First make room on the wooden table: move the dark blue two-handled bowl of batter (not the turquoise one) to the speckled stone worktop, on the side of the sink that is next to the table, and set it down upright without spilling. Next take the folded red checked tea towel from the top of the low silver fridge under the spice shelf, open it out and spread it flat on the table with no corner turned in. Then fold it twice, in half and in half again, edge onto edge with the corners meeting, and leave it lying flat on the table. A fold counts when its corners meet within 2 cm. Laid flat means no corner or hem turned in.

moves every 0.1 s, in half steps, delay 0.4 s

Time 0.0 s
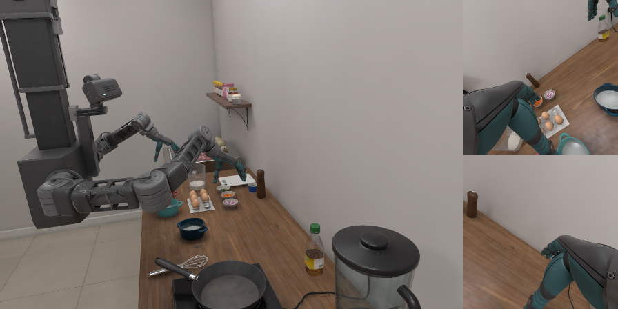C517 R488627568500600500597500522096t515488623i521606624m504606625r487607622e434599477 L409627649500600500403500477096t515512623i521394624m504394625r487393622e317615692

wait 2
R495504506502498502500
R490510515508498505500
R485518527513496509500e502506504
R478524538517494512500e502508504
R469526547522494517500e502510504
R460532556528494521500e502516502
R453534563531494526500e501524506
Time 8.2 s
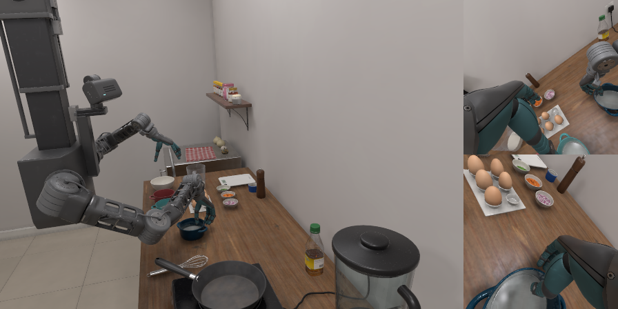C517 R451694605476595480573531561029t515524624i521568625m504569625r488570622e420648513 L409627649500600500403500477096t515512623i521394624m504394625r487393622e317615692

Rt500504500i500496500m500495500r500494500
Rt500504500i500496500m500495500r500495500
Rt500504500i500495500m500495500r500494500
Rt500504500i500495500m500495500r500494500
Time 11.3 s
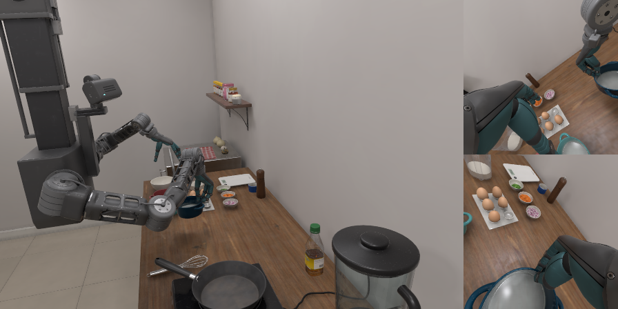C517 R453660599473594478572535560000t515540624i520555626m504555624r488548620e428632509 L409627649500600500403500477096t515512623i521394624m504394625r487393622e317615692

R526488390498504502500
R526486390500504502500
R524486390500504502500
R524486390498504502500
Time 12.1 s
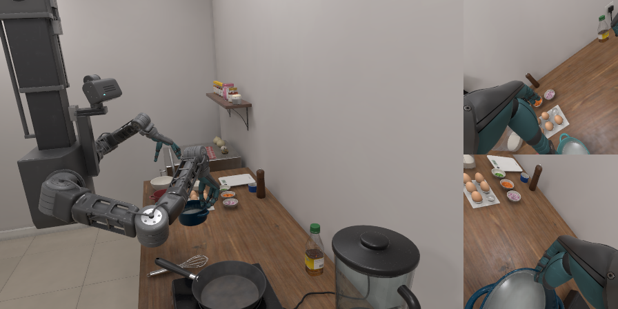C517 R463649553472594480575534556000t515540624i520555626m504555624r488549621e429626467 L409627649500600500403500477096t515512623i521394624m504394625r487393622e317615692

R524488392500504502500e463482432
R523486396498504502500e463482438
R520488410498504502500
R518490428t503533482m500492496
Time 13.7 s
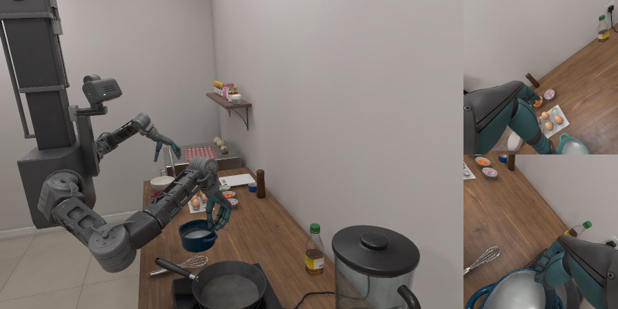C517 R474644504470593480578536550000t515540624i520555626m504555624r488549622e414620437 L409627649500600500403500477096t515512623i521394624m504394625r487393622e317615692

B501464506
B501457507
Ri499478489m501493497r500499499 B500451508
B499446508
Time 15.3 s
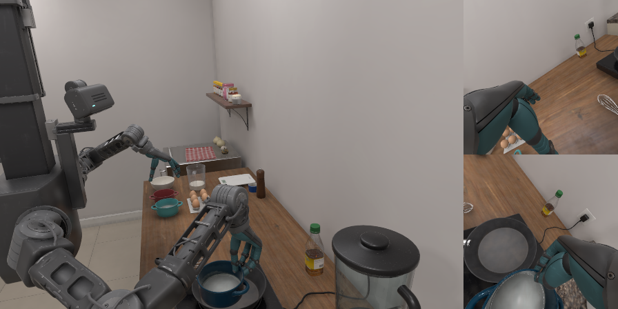C517 R496644440471593478574536557000t515540624i522554625m504555625r488550622e442620369 L419627579500600500405500469096t515512623i521394624m504394625r487393622e323615614

B492429511
B492432511
Rt503532483r500497498 B492436510
B492440509
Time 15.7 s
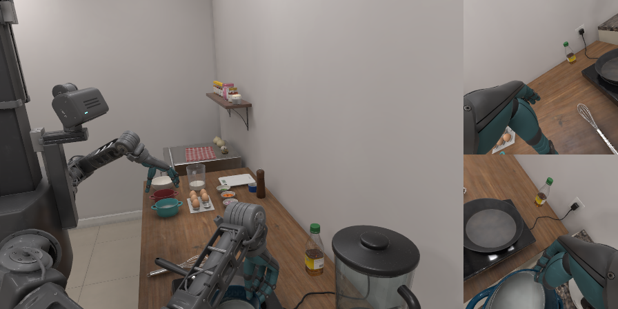C517 R505644411472593477571536560000t515540624i522554625m504555625r488550622e455620334 L423627547500600500406500465096t515512623i521394624m504394625r487393622e326615574

B492445508
B493450508
B493456507
B494462506
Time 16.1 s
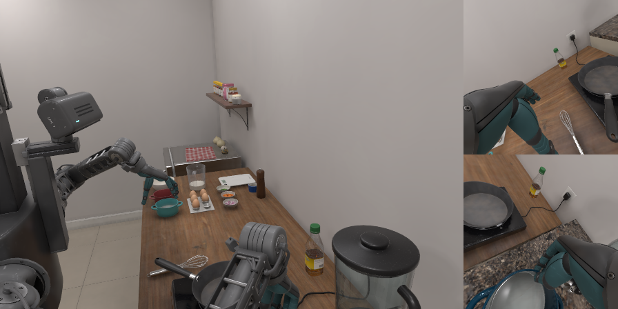C517 R512644388473593476570536562000t515540624i522554625m504555625r488549622e464620311 L426627522500600500407500463096t515512623i521394624m504394625r487393622e329615547

B495468505
B496474504
B497481503
B498488502
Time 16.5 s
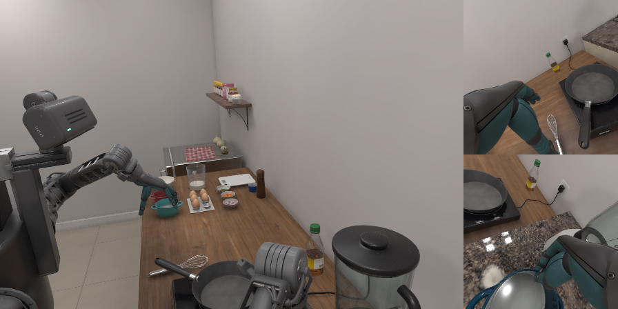C517 R518644372474593475568536563000t515540624i522554625m504555625r487549621e471620294 L428627503500600500408500461096t515512623i521394624m504394625r487393622e330615528

hold
hold
hold
hold
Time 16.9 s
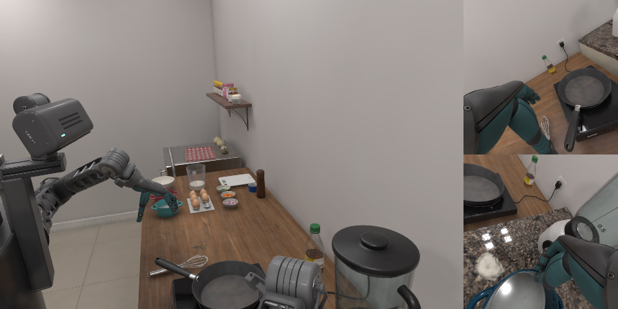C517 R520644364474593475568536564000t515540624i522554625m504555625r487549621e474620287 L430627494500600500409500460096t515512623i521394624m504394625r487393622e331615519

hold
R504496484
R507498469
R512498449
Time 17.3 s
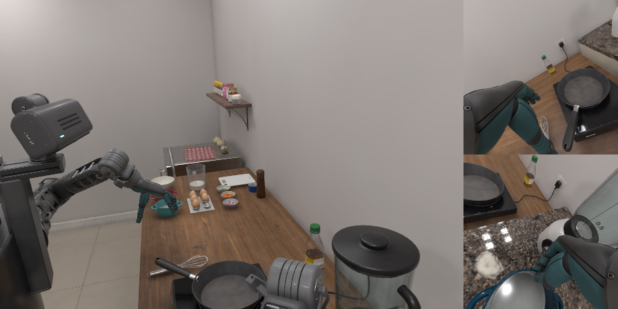C517 R520644364474593475568536564000t515540624i522554625m504555625r487549621e474620287 L429627494500600500409500459096t515512623i521394624m504394625r487393622e331615519

R515496433
R519496416
R523498404
R529498397
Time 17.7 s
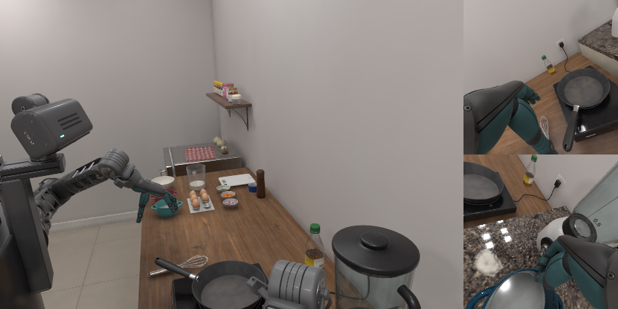C517 R521644361474593475568536564000t515540624i522554625m504555625r487549621e473620285 L429627494500600500409500459096t515512623i521394624m504394625r487393622e331615519

R537500401
R560504426
R583510457
R593516492
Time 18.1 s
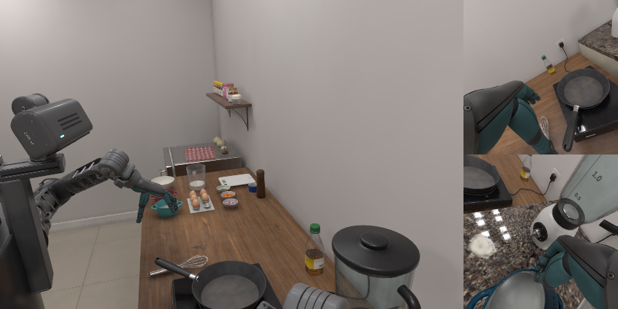C517 R525644345474593475568536564000t515540624i522554625m504555625r487549621e466618276 L430627494500600500409500459096t515512623i521394624m504394625r487393622e331615519

R589522512
R567538515t504532483i497478489m500491495r501497499
R543552513e519510532
R519562506
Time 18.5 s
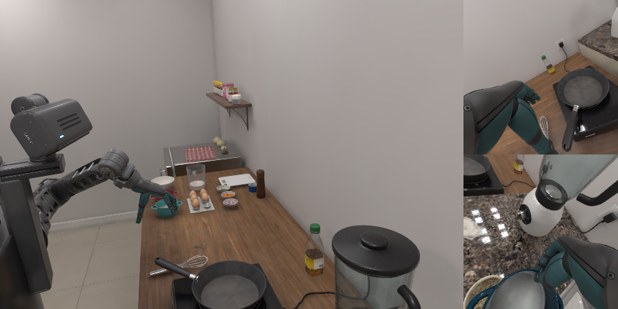C517 R536645329474593475568536564000t515540624i522554625m504555625r487549621e465617274 L429627494500600500409500459096t515512623i521394624m504394625r487393622e331615519

R508560503
R502548502
R500532502
R502514500
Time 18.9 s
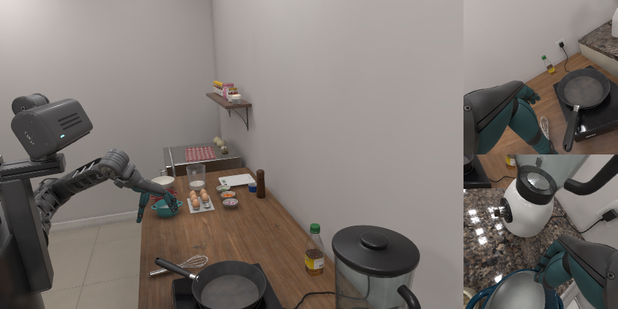C517 R551655331473593475567537564000t516540624i522554625m503555625r488548621e472621285 L430627494500600500409500459096t515512623i521394624m504394625r487393622e331615519

hold
Rt502532483m502492496r500499499
hold
hold
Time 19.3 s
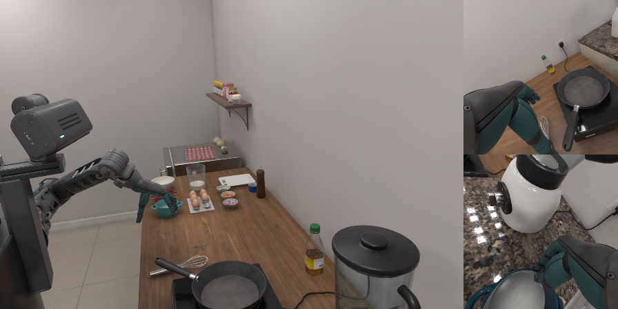C517 R551664331474593475568536564000t516540624i521555625m503554625r488548621e472623285 L429627494500600500409500459096t515512623i521394624m504394625r487393622e331615519

R500496500
R500498500
R500502500
R500506500
